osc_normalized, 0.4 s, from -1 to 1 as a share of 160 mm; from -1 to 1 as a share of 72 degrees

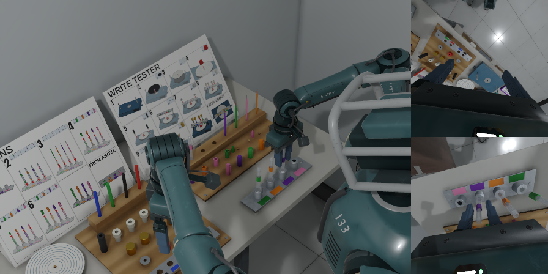R 309 -411 932, 0 0 -100, 50 87 0, 28. L 452 110 1203, 0 0 -100, 0 100 0, 110. Base. Camera 144 819 2134, 23 -71 -67, -96 -27 -4

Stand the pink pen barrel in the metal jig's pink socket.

[0.000, 0.000, 0.223, 0.000, 0.000, 0.000, 0.48, 0.000, 0.000, 0.000, 0.000, 0.000, 0.000, -1.00, 0.000, 0.000, 0.000]
